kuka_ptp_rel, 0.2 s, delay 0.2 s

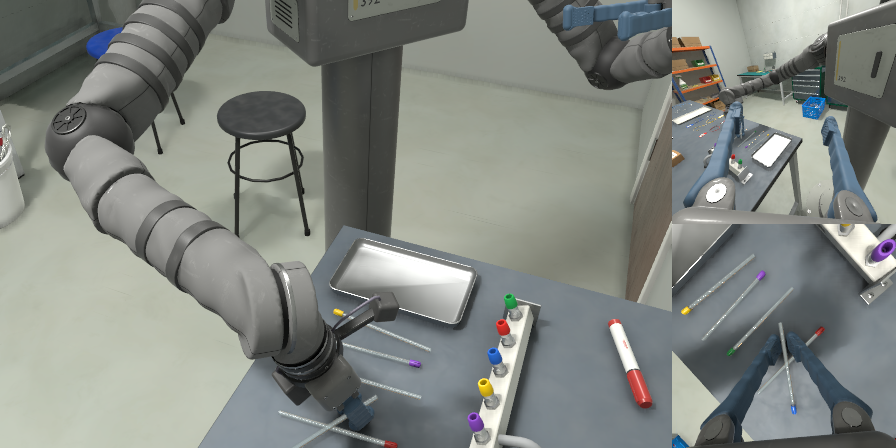R joints 51 53 -56 80 -120 97 -106, 551 -338 17, -3 37 -93, 100 8 0, 10. L joints 27 31 -1 113 -89 114 -100, 382 138 348, -30 -95 -7, -91 31 -28, 124. Camera 938 -576 676, -68 38 -63, 49 87 -1

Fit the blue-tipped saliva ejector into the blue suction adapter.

R: PTP_REL {A1 0.37, A2 0.15, A3 -0.19, A4 0.62, A5 -0.54, A6 0.35, A7 0.81}
R: GRIP(0.0)
